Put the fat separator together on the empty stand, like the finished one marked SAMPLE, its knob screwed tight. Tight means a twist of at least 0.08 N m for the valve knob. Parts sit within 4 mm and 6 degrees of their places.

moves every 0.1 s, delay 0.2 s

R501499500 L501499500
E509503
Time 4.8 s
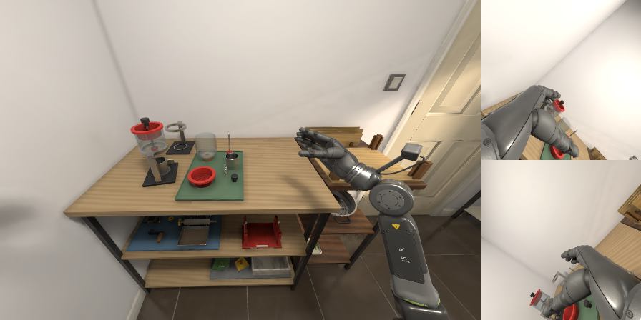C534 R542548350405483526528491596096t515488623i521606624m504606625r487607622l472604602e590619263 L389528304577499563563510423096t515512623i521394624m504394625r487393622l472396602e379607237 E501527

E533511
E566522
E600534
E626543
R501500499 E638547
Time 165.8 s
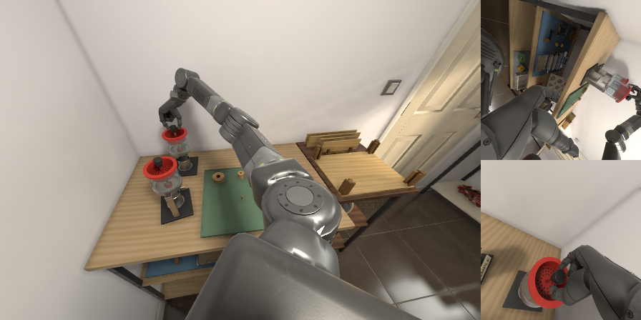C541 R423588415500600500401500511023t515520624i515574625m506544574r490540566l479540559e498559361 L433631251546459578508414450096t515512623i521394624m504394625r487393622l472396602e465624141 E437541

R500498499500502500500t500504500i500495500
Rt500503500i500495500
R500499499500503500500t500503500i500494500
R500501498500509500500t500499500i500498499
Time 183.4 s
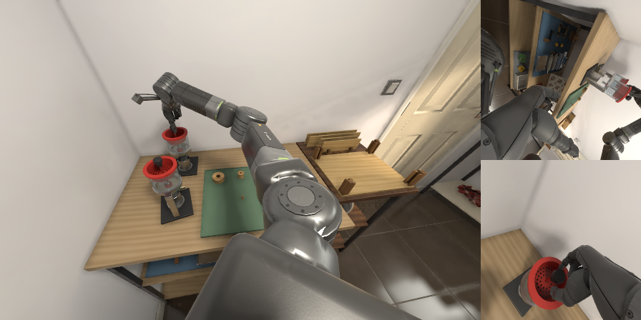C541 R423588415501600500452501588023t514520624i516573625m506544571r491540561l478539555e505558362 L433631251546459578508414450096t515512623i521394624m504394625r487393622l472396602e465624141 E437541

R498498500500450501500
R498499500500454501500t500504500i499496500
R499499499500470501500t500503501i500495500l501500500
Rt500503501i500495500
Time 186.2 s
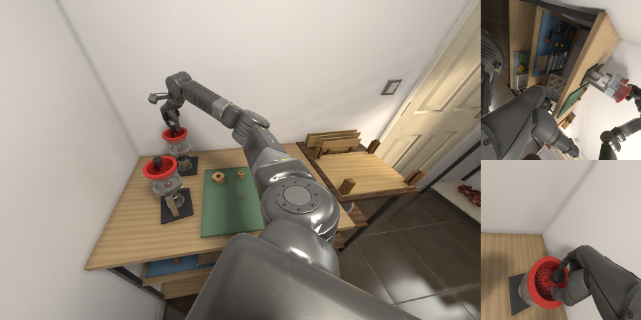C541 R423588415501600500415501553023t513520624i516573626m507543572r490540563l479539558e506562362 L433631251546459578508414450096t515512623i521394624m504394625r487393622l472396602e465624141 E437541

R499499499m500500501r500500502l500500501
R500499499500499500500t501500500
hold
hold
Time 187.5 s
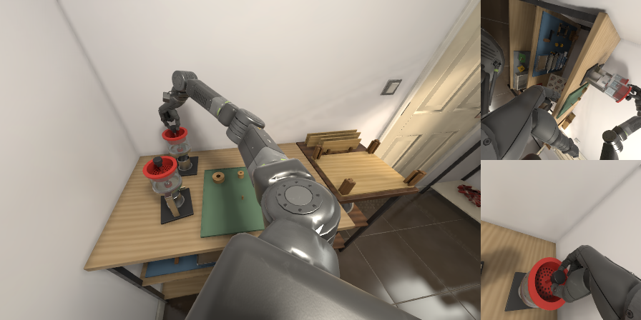C541 R423588415500600500404500528015t515526625i515568626m507543574r490540566l479539560e502561362 L433631251546459578508414450096t515512623i521394624m504394625r487393622l472396602e465624141 E437541

R500506499500514500500t503527490i505474490m500500497r500500497l501500497
R500508499500519500500t503530488i504472488
R500509499500522499500t504530489i504471488m500500497r500500497l501501497
R500510499500523499500m500500497r500500497
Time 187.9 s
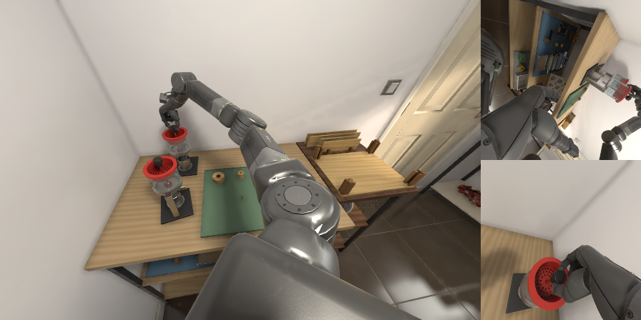C541 R423589415500600500408500540012t514528624i518565626m507543572r490540564l479539557e504561362 L433631251546459578508414450096t515512623i521394624m504394625r487393622l472396602e465624141 E437541

R499511499500523499500t511527490i491473487m500500497l500500498
R500512500499523499500t516528490i501472488m500500497r500500497l500500498
R501513501499523498500
R500514501499523498500t517530489m500500497r500501497l500501498
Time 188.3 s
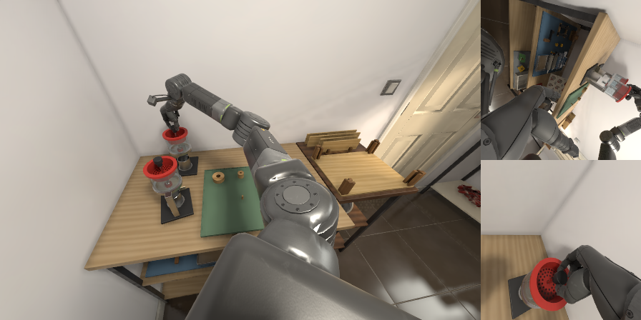C541 R422589415499600501424498565010t507529623i518565625m507543568r490540561l479540555e507563363 L433631251546458578508414450096t515512623i521394624m504394625r487393622l472396602e465624141 E437541

R500515500499523498500t507529489m500500497l500501498
R500514500499523498500
R500514500499524498500t503530489m500501498r499501498l500501498
R500515501499524498500
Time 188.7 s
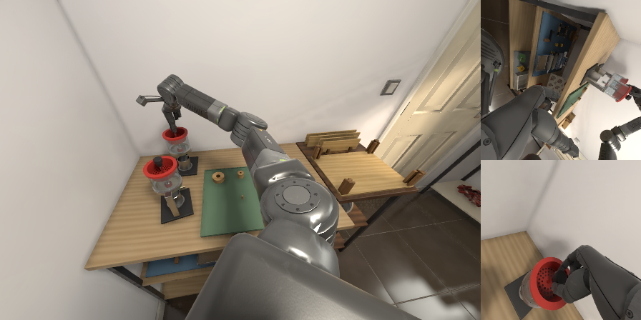C541 R422589415499600501444499583011t515528624i515565625m507544565r491541558l479540553e505563363 L433631251546458578508414450096t515512623i521394624m504394625r487393622l472396602e465624142 E437541

R500515501499523498500
R501515501499523498500
R501515500498524498500m500501499r500502499
R501515501498520498500
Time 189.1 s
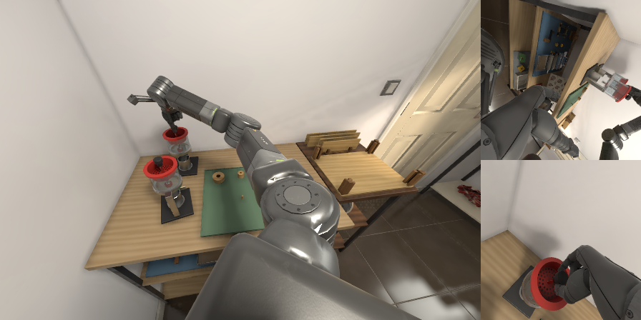C541 R422589415499600501475498597011t508528623i515564625m507544563r490542556l478541551e500563362 L433631251546458578508414450096t515512623i521394624m504394625r487393622l472396602e465624142 E437541

hold
hold
R502514500
hold
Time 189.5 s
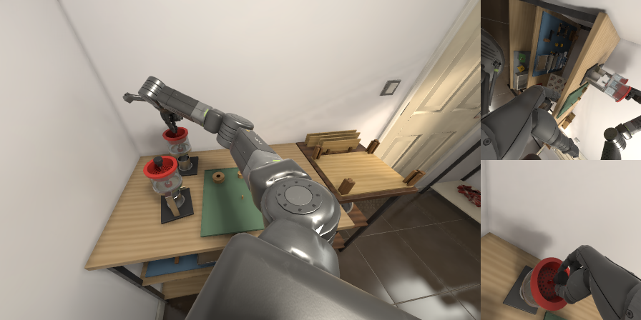C541 R422589416499600501495499600012t507528623i515564624m507545563r490543556l478541551e494563361 L433631251546458578508414450096t515512623i521394624m504394625r487393622l472396602e465624142 E437541

hold
R500505501499501499500t508523493i504479493
R501509501499501498500t503508498i501493498
R501508500t499500500i500501500
R501506499t499499500i499501500
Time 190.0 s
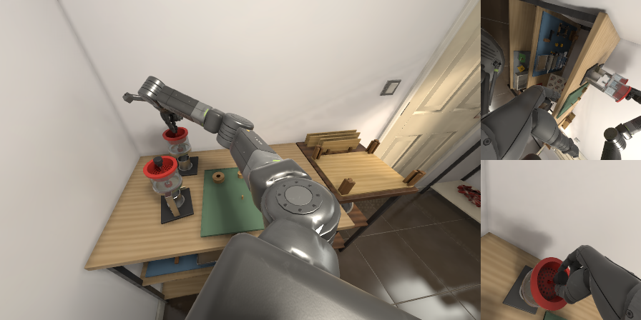C541 R422589415499600501495499600012t507528623i515564624m507545563r490543556l478541551e494562360 L433631251546458578508414450096t515512623i521394624m504394625r487393622l472396602e465624142 E437541

Rt500498500i500501500
Rt500497500i500502500
Rt501493500i499506500m500499502r500499501l500499501
Rt504492501i499509501m500499505r500499502l501497503
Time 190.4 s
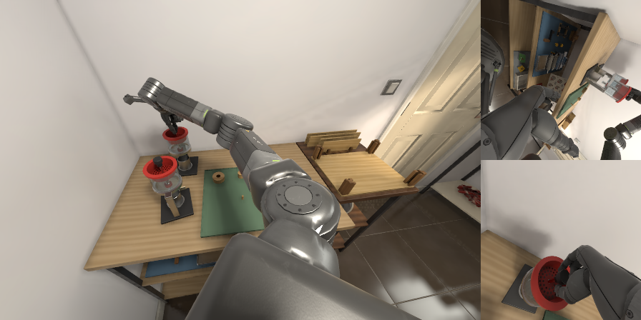C541 R423591415501600500496500600014t507526623i515566625m507545563r490543556l478541551e494563359 L433631251546459578508414450096t515512623i521394624m504394625r487393622l472396602e465624140 E437541

Rt506494501i500508501m500499506r500498506l500499504
Rm499500506r500499504l500499504
Rt504499500m499500506r500498507l500501504
R500493499t502497500i500503500m500499505r500499505l501499504
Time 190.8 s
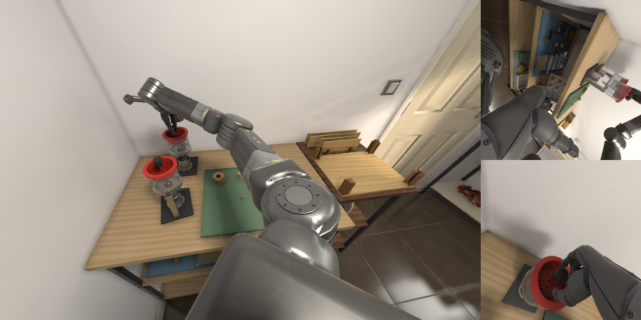C541 R423591415501600500496500600025t511519624i515574625m507544567r490542558l479539553e494563359 L433631251546459578508414450096t515512623i521394624m504394625r487393622l472396602e465624141 E437541

R500483499t502496500i500504500m500499504r500499505l501500504
R502473499t501496500r500500502l501499502
R504469499l500500501
R514470501
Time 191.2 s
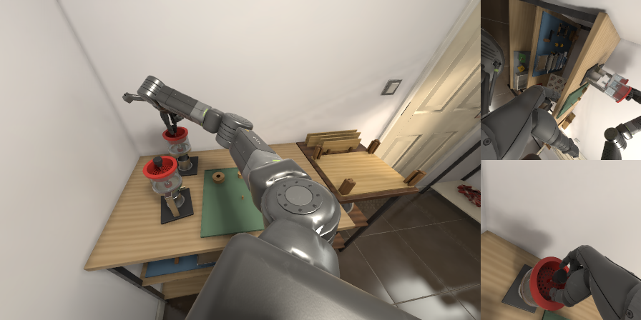C541 R423589415501600500496500600029t514516624i515578626m506543573r490540565l479539558e494562359 L433631251546459578508414450096t515512623i521394624m504394625r487393622l472396602e465624141 E437541

R528475504
R541481506
R550487507
R552491507
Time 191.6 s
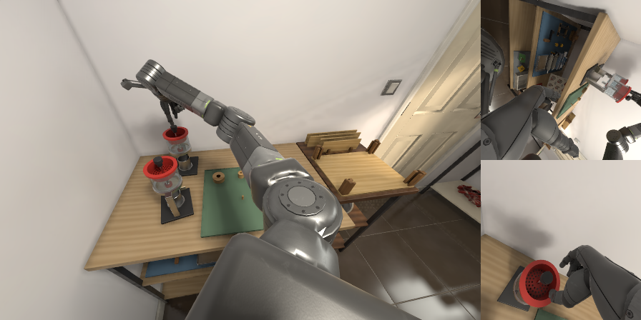C541 R426579415501600500496500600032t515514624i515579626m506543574r490540566l479539559e497558361 L433631251546458578508414450096t515512623i521394624m504394625r487393622l472396602e466624141 E437541

R552492507499500500500e549498505
R545493506
R538494505
R527495503
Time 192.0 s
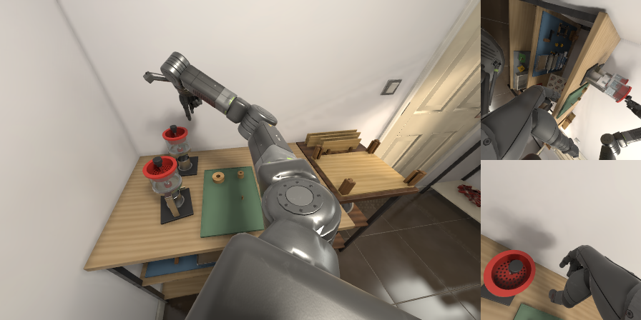C541 R445574418500600501496499600032t515514624i515579626m506543574r490540566l478539559e514558363 L433631251546459578508414450096t515512623i521394624m504394625r487393622l472396602e465624141 E437541

R518496502
R509498501
hold
R500499500
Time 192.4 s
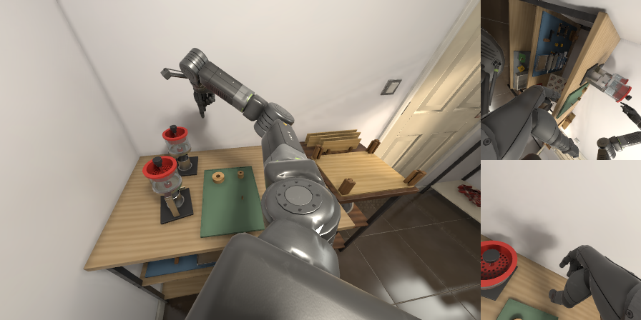C541 R459572420500600500496500600032t515514624i515579626m506543574r490540566l478539559e524557363 L433631251546459578508414450096t515512623i521394624m504394625r487393622l472396602e465624141 E437541

R499499499
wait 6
R498499500
hold
hold
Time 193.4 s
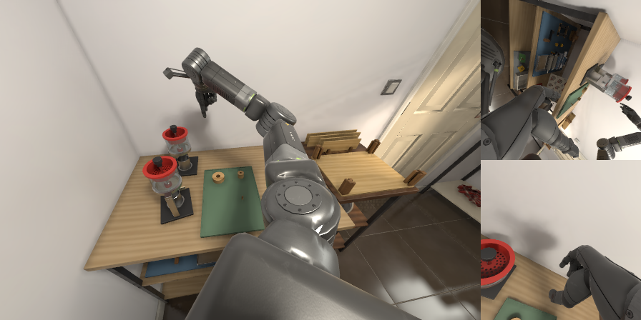C541 R461572420500600500496500600032t515514624i515579626m506543574r490540566l478539559e526557363 L433631251546459578508414450096t515512623i521394624m504394625r487393622l472396602e465624141 E437541

hold
hold
hold
hold
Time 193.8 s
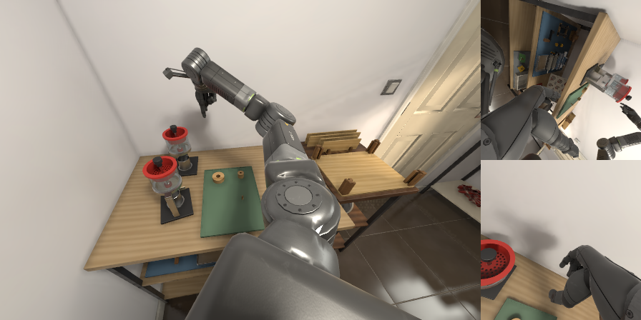C541 R460572421500600500496500600032t515514624i515579626m506543574r490540566l478539559e525557363 L433631251546459578508414450096t515512623i521394624m504394625r487393622l472396602e465624141 E437541

hold
hold
hold
hold
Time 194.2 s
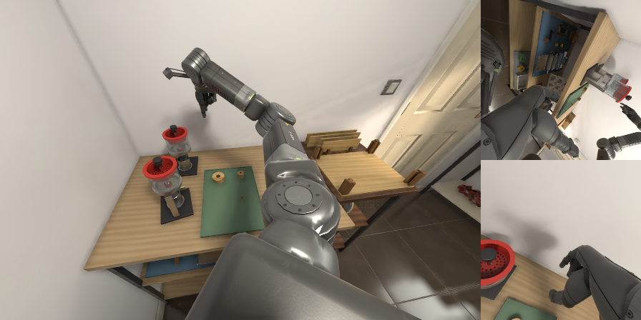C541 R460572421500600500496500600032t515514624i515579626m506543574r490540566l478539559e525557363 L433631251546459578508414450096t515512623i521394624m504394625r487393622l472396602e465624141 E437541

hold
hold
hold
hold
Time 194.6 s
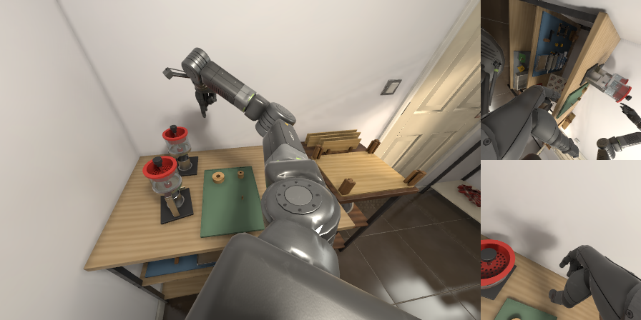C541 R460572421500600500496500600032t515514624i515579626m506543574r490540566l478539559e525557363 L433631251546459578508414450096t515512623i521394624m504394625r487393622l472396602e465624141 E437541

done
